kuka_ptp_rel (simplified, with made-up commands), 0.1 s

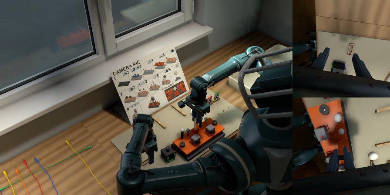R joints 100 16 -97 102 -81 84 -5, 396 3 142, 0 0 -100, 100 0 0, 13. L joints 107 68 -111 118 93 -83 -47, 393 299 116, 0 0 -100, 100 -9 0, 60. Torso joints 301. Base. Camera -318 773 1188, 62 -43 -65, -61 -79 -5

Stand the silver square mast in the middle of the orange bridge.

R: GRIP(26.2)
